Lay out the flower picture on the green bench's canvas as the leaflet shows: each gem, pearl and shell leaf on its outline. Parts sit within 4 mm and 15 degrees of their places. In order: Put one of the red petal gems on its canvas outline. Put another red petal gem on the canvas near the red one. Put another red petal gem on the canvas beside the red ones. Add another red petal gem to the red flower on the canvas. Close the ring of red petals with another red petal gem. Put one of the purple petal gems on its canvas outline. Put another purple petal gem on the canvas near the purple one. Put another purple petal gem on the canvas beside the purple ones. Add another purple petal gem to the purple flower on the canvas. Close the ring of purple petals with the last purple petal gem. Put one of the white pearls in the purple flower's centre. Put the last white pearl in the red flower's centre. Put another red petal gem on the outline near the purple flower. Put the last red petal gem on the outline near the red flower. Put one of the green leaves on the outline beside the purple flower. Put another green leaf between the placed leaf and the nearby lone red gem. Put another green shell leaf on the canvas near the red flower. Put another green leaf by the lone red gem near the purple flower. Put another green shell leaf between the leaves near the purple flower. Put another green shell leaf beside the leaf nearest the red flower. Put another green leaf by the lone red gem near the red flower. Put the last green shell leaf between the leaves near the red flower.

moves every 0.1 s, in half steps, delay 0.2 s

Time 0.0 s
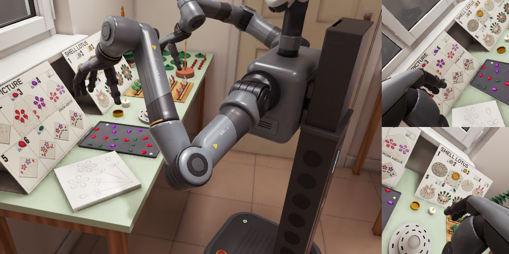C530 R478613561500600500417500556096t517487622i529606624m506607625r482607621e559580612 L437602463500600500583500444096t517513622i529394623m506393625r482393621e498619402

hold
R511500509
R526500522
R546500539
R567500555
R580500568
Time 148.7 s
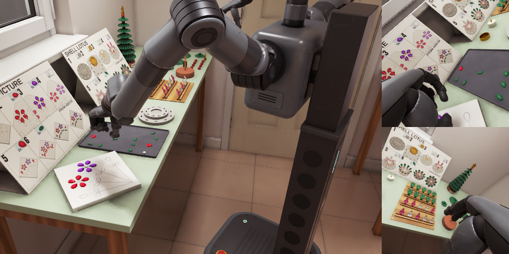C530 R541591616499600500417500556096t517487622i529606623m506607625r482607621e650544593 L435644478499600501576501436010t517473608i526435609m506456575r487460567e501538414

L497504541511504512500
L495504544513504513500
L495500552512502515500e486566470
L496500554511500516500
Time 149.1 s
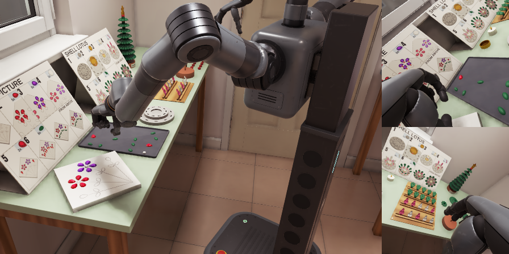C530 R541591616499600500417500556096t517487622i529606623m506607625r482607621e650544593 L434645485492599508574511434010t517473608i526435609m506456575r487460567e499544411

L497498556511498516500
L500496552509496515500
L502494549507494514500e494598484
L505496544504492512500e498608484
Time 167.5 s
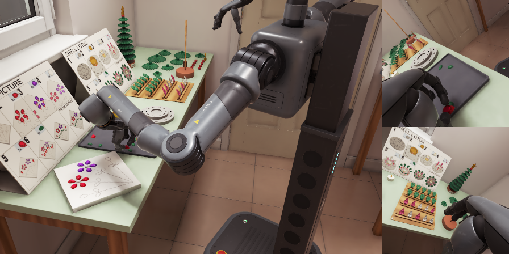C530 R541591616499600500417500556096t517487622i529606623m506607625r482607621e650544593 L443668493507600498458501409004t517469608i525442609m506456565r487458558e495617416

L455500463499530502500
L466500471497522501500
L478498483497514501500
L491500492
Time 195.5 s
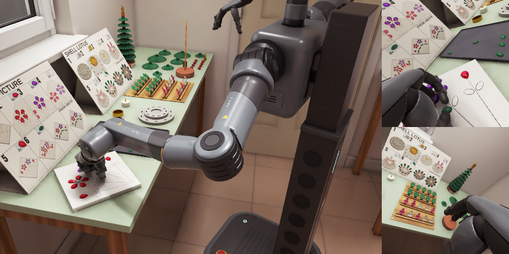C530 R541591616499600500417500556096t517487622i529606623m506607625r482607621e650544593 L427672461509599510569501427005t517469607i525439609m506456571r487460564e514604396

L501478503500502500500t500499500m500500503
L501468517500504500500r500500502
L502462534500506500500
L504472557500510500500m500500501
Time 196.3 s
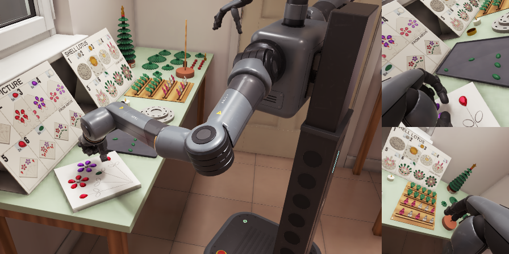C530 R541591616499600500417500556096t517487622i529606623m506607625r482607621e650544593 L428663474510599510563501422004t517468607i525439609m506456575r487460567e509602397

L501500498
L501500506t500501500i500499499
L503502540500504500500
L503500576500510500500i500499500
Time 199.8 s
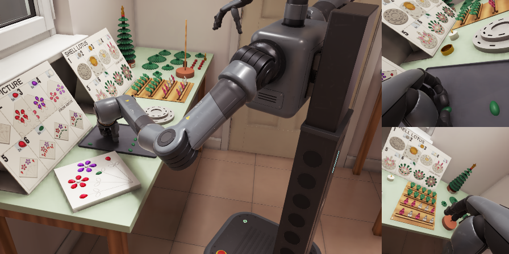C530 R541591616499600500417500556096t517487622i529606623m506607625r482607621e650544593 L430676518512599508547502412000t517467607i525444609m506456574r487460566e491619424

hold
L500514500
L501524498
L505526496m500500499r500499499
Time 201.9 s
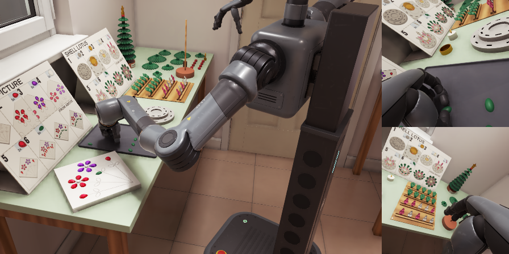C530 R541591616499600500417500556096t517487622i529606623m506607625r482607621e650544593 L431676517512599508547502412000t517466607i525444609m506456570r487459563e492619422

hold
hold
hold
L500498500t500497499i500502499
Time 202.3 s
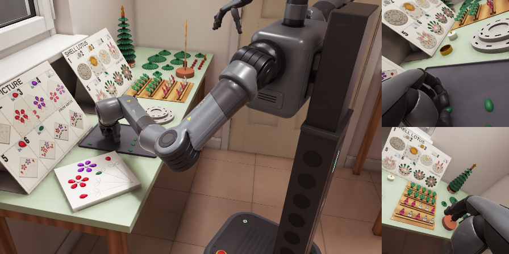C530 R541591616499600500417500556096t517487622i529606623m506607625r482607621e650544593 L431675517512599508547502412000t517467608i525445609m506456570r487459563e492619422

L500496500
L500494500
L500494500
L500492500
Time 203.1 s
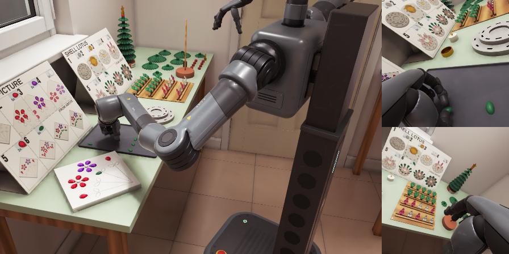C530 R541591616499600500417500556096t517487622i529606623m506607625r482607621e650544593 L431673517512599508547502412000t517466608i525445609m506456570r487459563e491618421

L500498500
hold
hold
hold
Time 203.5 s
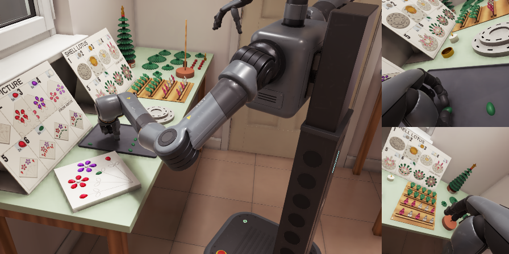C530 R541591616499600500417500556096t517487622i529606623m506607625r482607621e650544593 L431672517512599508547502412000t517466608i525445609m506456570r487459563e491618421

L501500498
L500498496
L502496489
L502494482500502500500
L502494475
L502492468500504500500
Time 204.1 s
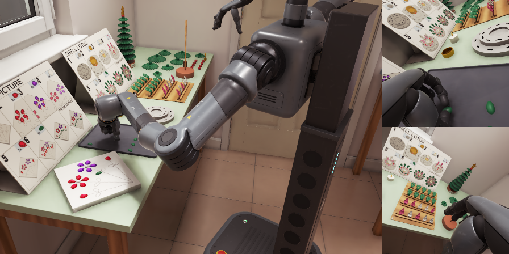C530 R541591616499600500417500556096t517487622i529606623m506607625r482607621e650544593 L431672516512599508547502412000t517466608i525445609m506456570r487459563e491617420

L503492459
L504490453500506500500
L506492447500506500500
L504494446500506500500
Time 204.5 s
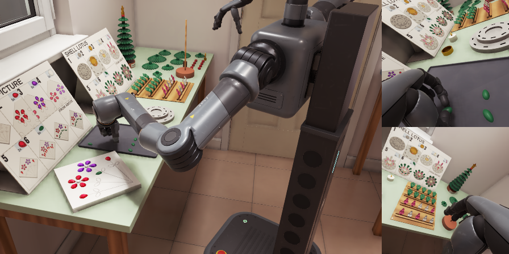C530 R541591616499600500417500556096t517487622i529606623m506607625r482607621e650544593 L432670509512599508545502411000t517466608i525445609m506456570r487459563e493614415

L504496443498506499500
L504496443498506499500
L504498446501506498500
L504500446501508498500
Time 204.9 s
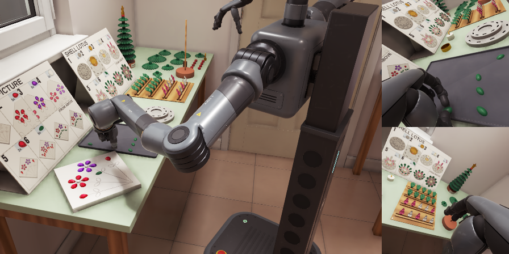C530 R541591616499600500417500556096t517487622i529606623m506607625r482607621e650544593 L433668497512599507541502409000t517466608i525445609m506456570r487459563e497608408

L504500443498508499500
L504500443498506499500
L505502448500506500500
L504500453500506500500
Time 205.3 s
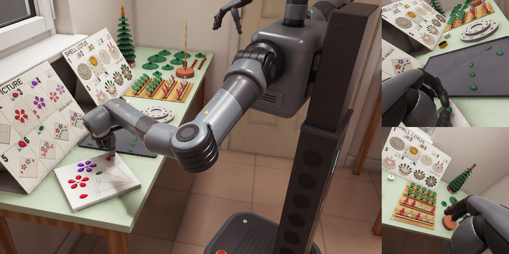C530 R541591616499600500417500556096t517487622i529606623m506607625r482607621e650544593 L434668485512599507536502407000t517466608i525445609m506456570r487459563e502604403

L502500463
L501500472498502499500
L500500481
L500500488500502500500
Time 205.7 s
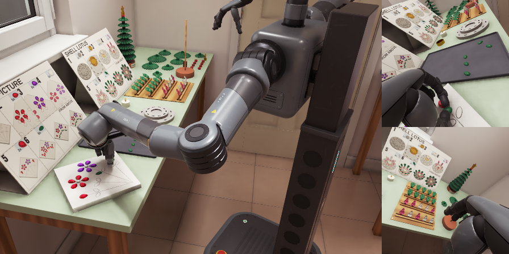C530 R541591616499600500417500556096t517487622i529606623m506607625r482607621e650544593 L435668475512599506533502406000t517466608i525445609m506456570r487459563e506602399

hold
hold
hold
L499504502
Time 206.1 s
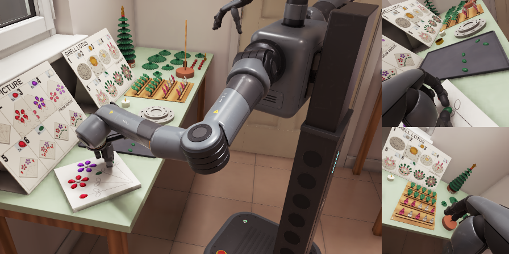C530 R541591616499600500417500556096t517487622i529606623m506607625r482607621e650544593 L435668472513599506532502405000t517466608i525445609m506456570r487459563e507602398

L499506502500502500500
L499510502
L499512502500502500500
L498512499
L498510499
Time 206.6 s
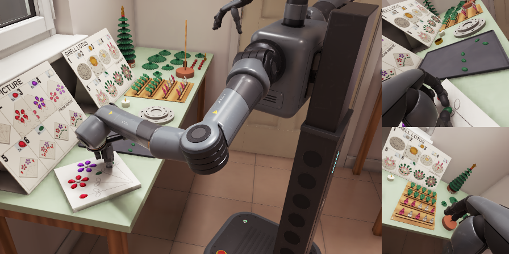C530 R541591616499600500417500556096t517487622i529606623m506607625r482607621e650544593 L435669472513599506531502405000t517466608i525445609m506456570r487459563e506603399

L500508500e494496501
Le496494500
L500504500
hold
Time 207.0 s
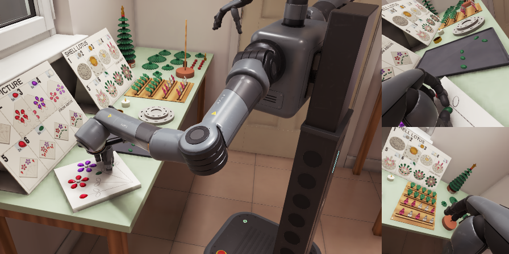C530 R541591616499600500417500556096t517487622i529606623m506607625r482607621e650544593 L435672472513599506530502405000t517466608i525444609m506456570r487459563e506603400

L500502500
hold
hold
hold
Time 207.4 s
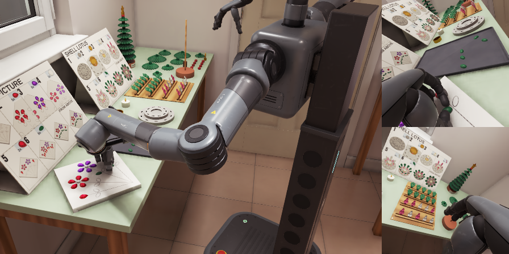C530 R541591616499600500417500556096t517487622i529606623m506607625r482607621e650544593 L435672472513599506530502405000t517466608i525444610m506456570r487459563e506603399

hold
Lt500499499i500501499
Lt500499500i500501500
Lt500501500i500499500
Lt500502500i500498500
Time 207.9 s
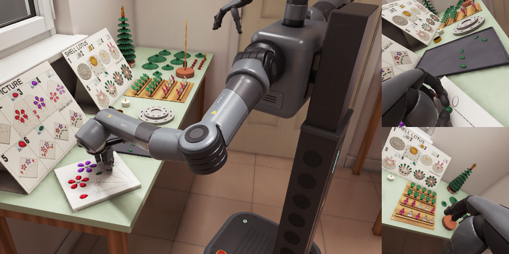C530 R541591616499600500417500556096t517487622i529606623m506607625r482607621e650544593 L435672472513599506530502405000t517466607i525444610m506456570r487459563e506603399

Lt500503500i500497500
Lt500504500i500496500
Lt500504500
hold
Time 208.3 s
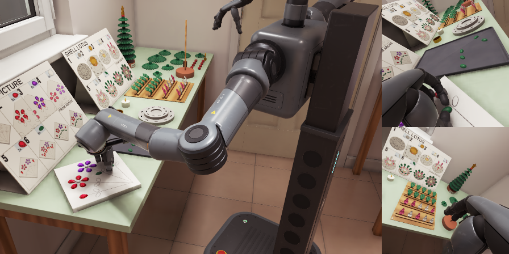C530 R541591616499600500417500556096t517487622i529606623m506607625r482607621e650544593 L435672472513599506530502405001t517467607i525442610m506456570r487459563e506603399

L500498500t500502501
L500494500t500502501
L500488500t500500501i500499500m500500501r500500501
L502480501t500497500m500500503r500501502
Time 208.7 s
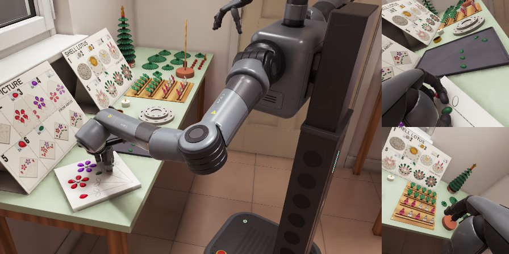C530 R541591616499600500417500556096t517487622i529606623m506607625r482607621e650544593 L435672472513599506530502405007t517471608i525439610m506456570r487459563e506603399

L506472506500508500500i500499499m500500504r500501503
L514464519500518500500i500500499
L527466536500528500500r500500502
L539482554498538499500m500500501
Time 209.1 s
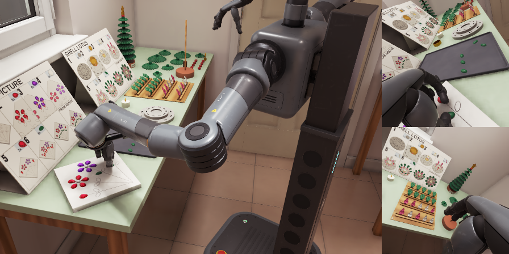C530 R541591616499600500417500556096t517487622i529606623m506607625r482607621e650544593 L435667473513599505526502404005t517469608i525439609m506456574r487460565e506601399

L537494553498534499500
L521498530500518500500
hold
hold
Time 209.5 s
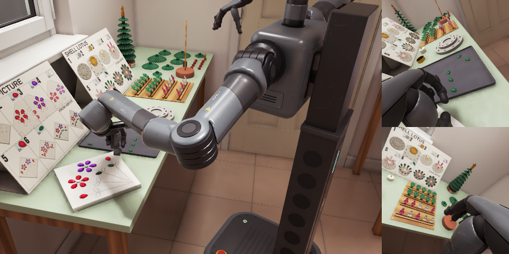C530 R541591617499600500417500556096t517487622i529606623m506607625r482607621e650544593 L442663483514599501503501400004t517468608i525439609m506456575r487460567e501602402

hold
L523502534500518500500t500502500i500499500
L546502568500536500500
L557500582500542500500
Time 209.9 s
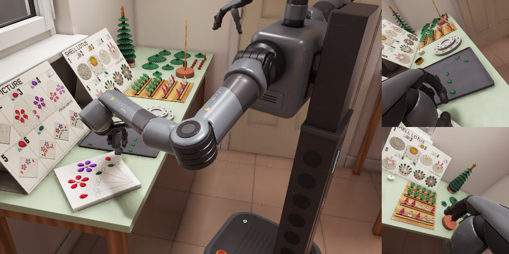C530 R541591616499600500417500556096t517487622i529606623m506607625r482607621e650544593 L443663484514599501502501400004t517468608i525439609m506456575r487460567e501602402

L557500582500542500500
L558508580500542500500
L556516579500542500500
L554520575501542498500
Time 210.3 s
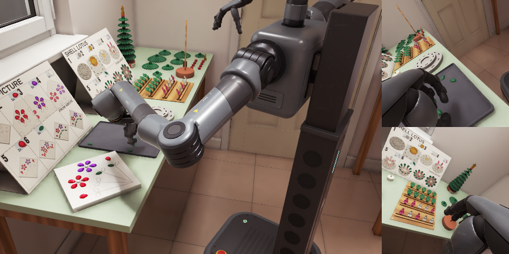C530 R541591616499600500417500556096t517487622i529606623m506607625r482607621e650544593 L455664502514599497470501405007t517470608i525438609m506456575r487460567e494607410

L548518569503540499500
L539518554502534501500
L528518537500528500500
L516512520500516500500
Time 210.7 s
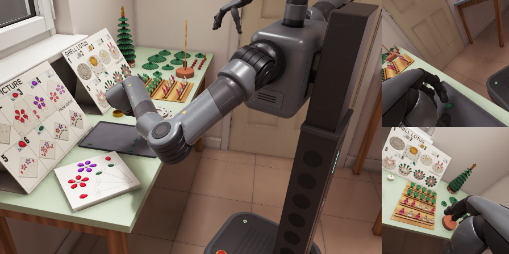C530 R541591617499600500417500556096t517487622i529606623m506607625r482607621e650544593 L466668517512599493443502418007t517470608i525438609m506456575r487460567e487615424

hold
hold
hold
hold
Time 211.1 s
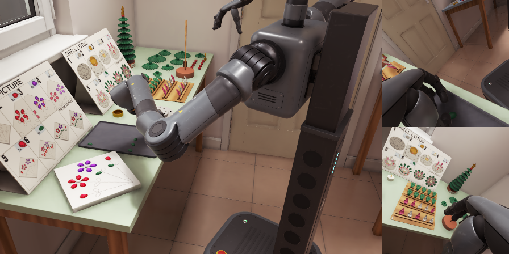C530 R541591617499600500417500556096t517487622i529606623m506607625r482607621e650544593 L469670521512599492435501424007t517470608i525438609m506456575r487460567e485618430

L500514500500498500500
L498526499500496500500
L498526499
L500518500
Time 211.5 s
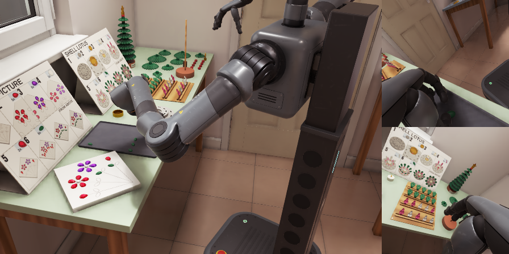C530 R541591616499600500417500556096t517487622i529606623m506607625r482607621e650544593 L469672521512599492435501424007t517470608i525438609m506456575r487460567e485618430

L500512500
L500508500
hold
hold
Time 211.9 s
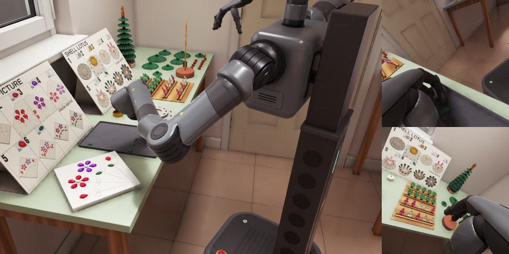C530 R541591616499600500417500556096t517487622i529606623m506607625r482607621e650544593 L469676521512599492436501423006t517470607i525438609m506456575r487460567e486619431

Lt500497500i500503500
Lt500495500i500505500
Lt500495501
Li500505500
Li500505500
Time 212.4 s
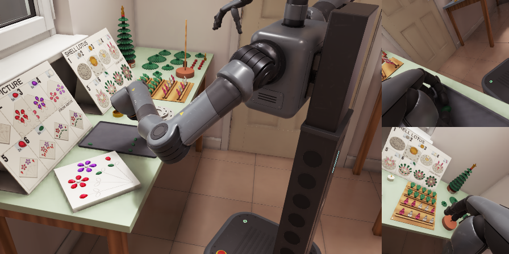C530 R541591616499600500417500556096t517487622i529606623m506607625r482607621e650544593 L469676521511599492436501423002t518467607i525441609m506456575r487460567e486619431

Lt500502500i500501499
Lt500501499m500500498r500500498
Lm500500497r500500497
Lt500499500i500502499
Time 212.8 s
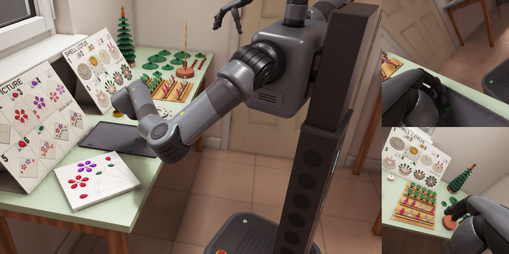C530 R541591616499600500417500556096t517487622i529606623m506607625r482607621e650544593 L469676521511599492436501423000t518467607i525443609m506456575r487460567e486619431

Li500502500m500500498r500500498
Lm500500498
L501504498
L501514498
L501522498
L499524494
